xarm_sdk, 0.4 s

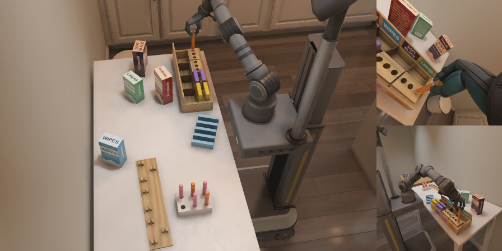R 280 -487 178, 0 -1 -100, 100 0 0, 9, tips 13 26 104, 18 48 105, 3 48 105. Base. Camera 534 1112 1373, -9 -64 -76, -99 14 1
arm.set_servo_cartesian([280.1, -486.8, 178.3, -179.9, 0.6, 90.3])
arm.set_gripper_position(91)
arm.move_thumb(12.9, 26.4, 104.4)
arm.move_index(18.2, 47.6, 105.0)
arm.move_middle(3.5, 47.7, 105.2)
base.move(0.0, 0.0, 0.0)

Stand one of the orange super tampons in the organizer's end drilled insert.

arm.set_servo_cartesian([280.6, -487.2, 166.0, -179.9, 0.6, 90.3])
arm.set_gripper_position(0)
arm.move_thumb(13.9, 37.3, 101.4)
arm.move_index(17.7, 41.1, 102.4)
arm.move_middle(3.7, 43.2, 103.3)
base.move(0.1, -0.1, 0.0)
